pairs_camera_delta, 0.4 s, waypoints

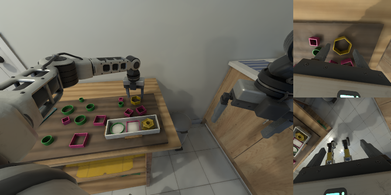R 253 75 295, 0 75 66, 92 26 -30, 110. L -69 -10 661, 0 76 65, 100 5 -6, 72. Base. Camera 1289, 0 -75 -66

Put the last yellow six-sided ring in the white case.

R: position x=+0 y=+0 z=+0 | L: position x=+0 y=+18 z=+14 rotation rx=+0.0 ry=+0.0 rz=+0.4 | base forward=-1 left=+0 turn_left=+0.0
